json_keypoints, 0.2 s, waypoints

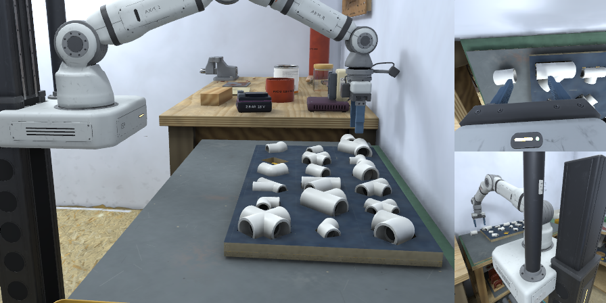R 772 101 96, 0 0 -100, 4 -100 0, 74. Base. Camera 605 -1231 349, -13 96 -24, 99 13 -1
{"arm": {"points": [772.1, 100.9, 216.5, 770.2, 147.8, 96.5, 774.1, 54.1, 96.5]}, "base": [0.0, 0.0, 0.000]}

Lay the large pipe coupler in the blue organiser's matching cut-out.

{"arm": {"points": [764.7, 149.9, 212.1, 761.1, 193.3, 92.1, 768.5, 106.8, 92.0]}, "base": [-0.1, 0.0, 0.000]}
